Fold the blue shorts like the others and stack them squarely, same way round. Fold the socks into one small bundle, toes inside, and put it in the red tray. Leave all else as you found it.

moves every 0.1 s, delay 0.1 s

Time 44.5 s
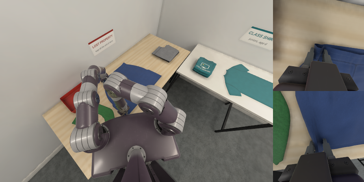C562 R474712305500600500566500575030e479585302 L412710394481597517566500575032e433610332

hold
L502500500
hold
R502501500500500500494 L502500499500500501493
R503501501 L502500500
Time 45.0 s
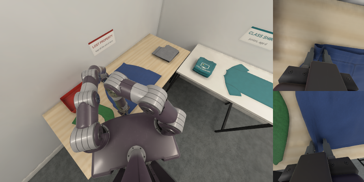C562 R475712305500600500566500575030e479585303 L413710395481597517566500575032e433611332

R504501501500500500493 L503500502500500500490
R504501502 L504500503
R504501502500500500494 L503500502500500500492
R505501502 L503500502
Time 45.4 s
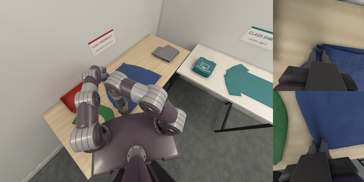C562 R475712306500600500566500575018e479585304 L414710396481597517566500575020e434611332

R505501502500500500494 L503500502500500500494
R504501502500500500494 L504500503500500500494
R504501502 L504500503500500500495
R504501502 L503500502501500501495
